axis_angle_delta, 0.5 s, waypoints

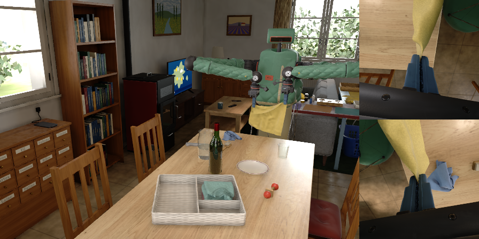R 502 -84 256, 0 0 -100, 100 0 0, 2. L 506 132 303, 0 0 -100, -99 16 0, 2. Base. Camera 2655 320 811, -87 -40 -30, -42 91 0

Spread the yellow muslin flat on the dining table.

right position: -1.0 -1.6 0.1; rotation: -0.32 0.27 -0.91 0.2; gripper: 0.2
left position: -1.1 -1.8 0.9; rotation: 0.01 0.01 1.00 8.0; gripper: 0.0
base: 0.0 0.0 0.0
